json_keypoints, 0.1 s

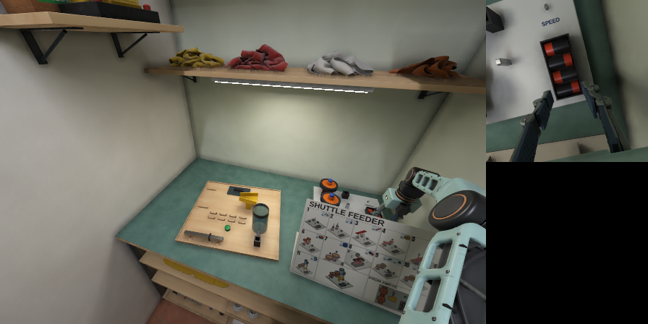R 702 -251 90, 17 0 -98, 1 -100 0, 56. Base. Camera 4 165 756, 78 28 -56, 33 -94 0
{"arm": {"points": [681.6, -251.3, 208.1, 702.0, -213.2, 89.9, 703.0, -289.2, 90.0]}, "base": [0.0, 0.0, 0.000]}

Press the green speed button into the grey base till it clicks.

{"arm": {"points": [680.4, -241.3, 247.1, 700.5, -203.1, 128.9, 701.5, -279.1, 129.0]}, "base": [-0.1, 0.1, 0.000]}
